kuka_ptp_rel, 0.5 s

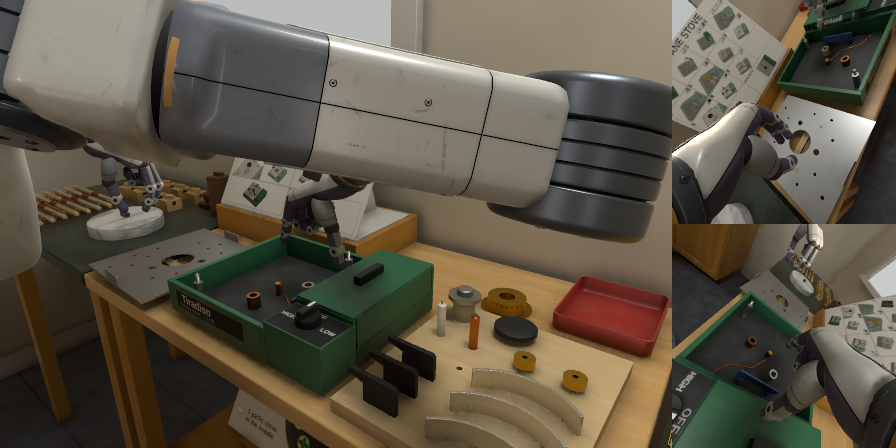R joints 60 65 -73 112 100 -49 -38, 472 -187 904, 4 10 -99, 28 96 10, 70, tips 15 -12 123, 15 104 124, 6 43 76, -10 40 66, -21 39 60. L joints 94 64 -108 119 81 -40 6, 485 185 932, 0 0 -100, -63 78 0, 24, tips 15 -27 124, 24 -66 125, 7 -67 125, -10 -40 66, -21 -39 59. Torso joints 693. Base. Camera -119 -509 1186, 85 40 -34, 41 -91 -3

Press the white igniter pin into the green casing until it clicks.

R: PTP_REL {A1 -0.85, A2 3.33, A3 0.66, A4 0.36, A5 0.43, A6 0.80, A7 0.34}
R: GRIP(42.7)
R: SET_thumb({thumb_x 0.0, thumb_y 21.9, thumb_z 1.4})
R: SET_index({index_x 0.2, index_y -21.6, index_z 1.7})
L: GRIP(24.2)
